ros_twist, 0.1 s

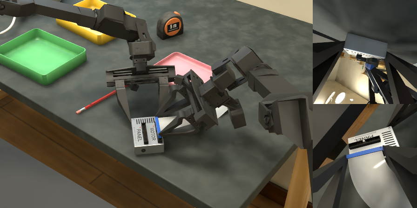R 357 -8 50, -53 55 -65, 73 68 -2, 54. L 377 56 27, -59 -56 -58, 69 -73 0, 59. Camera -224 -427 662, 63 47 -62, 59 -81 -1

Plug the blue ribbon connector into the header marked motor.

right_twist: {linear: {x: 0.004, y: -0.002, z: -0.002}, angular: {x: 0.00, y: 0.00, z: 0.00}}
right_gripper: {position: 0.044}
left_twist: {linear: {x: 0.000, y: 0.000, z: 0.000}, angular: {x: 0.00, y: 0.00, z: 0.00}}
left_gripper: {position: 0.049}
